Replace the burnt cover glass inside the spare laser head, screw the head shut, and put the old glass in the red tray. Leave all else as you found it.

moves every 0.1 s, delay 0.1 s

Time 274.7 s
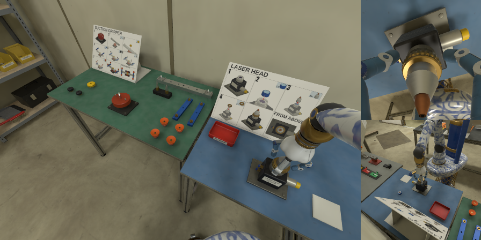C548 R593636315500600500530500405070t500457647i538522646m463521646e564538249

R500500500500444500500
R500500500500443500500
R500500500500443501500
R500500500500443501500
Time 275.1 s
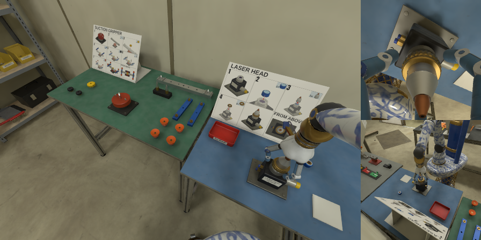C548 R593636316501600500591499459071t500456647i538522646m462521646e566538248

R501499500501443500500
R500499500501444500500
R500500500500444500500
R500500500500443500500
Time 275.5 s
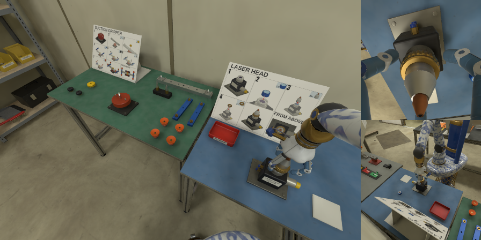C548 R593636316500600500591500541071t500456647i538522646m462521646e568538247

R500500500500443500500e510502496
R500500500500444500500
R501500500500444500500
R500499500500443500500
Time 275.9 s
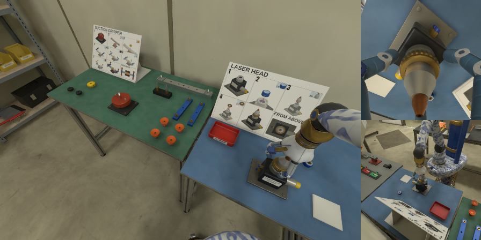C548 R593636316500600500530500596071t500456647i538522646m462521646e571539246

R500499500500443500500
R500500500500444500500
R500500500500444500500
R500500500500443500500
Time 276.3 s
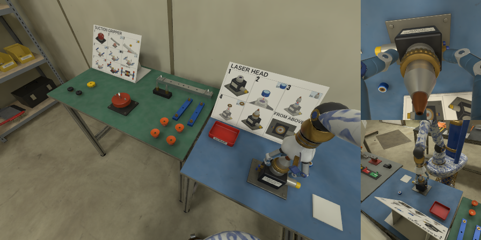C548 R593636316500600500448500586071t500456647i538522646m462521646e575540245

R500500500500443500500
R500500500500444500500e516505495
R500500500501444500500
R500500500501443500500
